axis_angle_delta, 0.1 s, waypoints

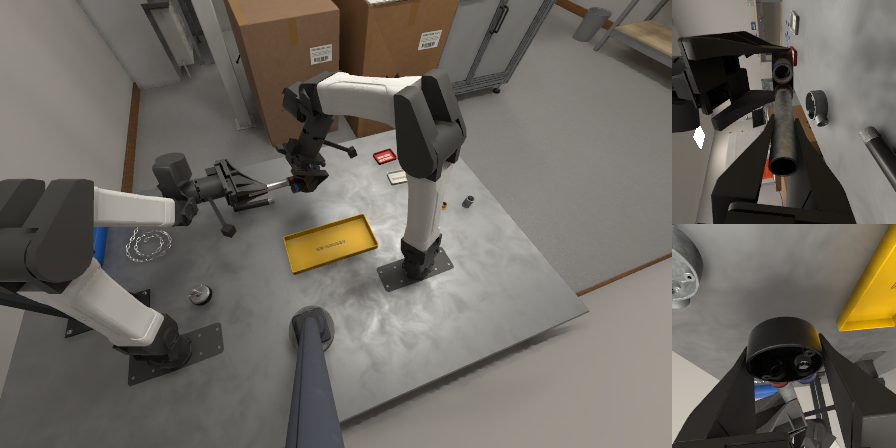R 364 -100 96, -11 50 -86, -98 -19 1, 64. L 353 21 116, 18 -97 -18, 19 21 -96, 19. Camera -96 -22 630, 48 -17 -86, -33 -94 0

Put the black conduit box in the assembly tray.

right position: 0.0 0.0 0.0; rotation: 0.43 -0.62 0.65 0.3; gripper: 5.4
left position: 0.2 0.1 -0.1; rotation: 0.18 -0.97 -0.18 37.7; gripper: 0.9
